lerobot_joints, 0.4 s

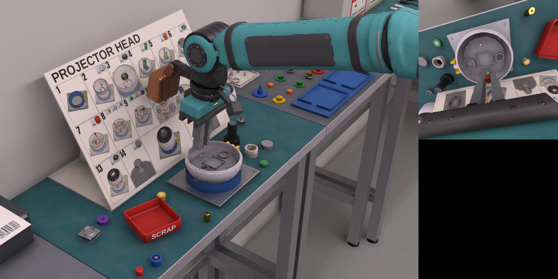R joints -5 2 106 0 66 -2, 686 55 86, 11 1 -99, -12 99 0, 13. Camera -72 837 803, 57 -61 -55, -73 -69 1
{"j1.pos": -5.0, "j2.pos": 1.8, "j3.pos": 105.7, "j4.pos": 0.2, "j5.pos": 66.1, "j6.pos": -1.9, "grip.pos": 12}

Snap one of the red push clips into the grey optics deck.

{"j1.pos": -4.9, "j2.pos": 2.3, "j3.pos": 107.0, "j4.pos": 0.2, "j5.pos": 64.4, "j6.pos": -1.9, "grip.pos": 0}
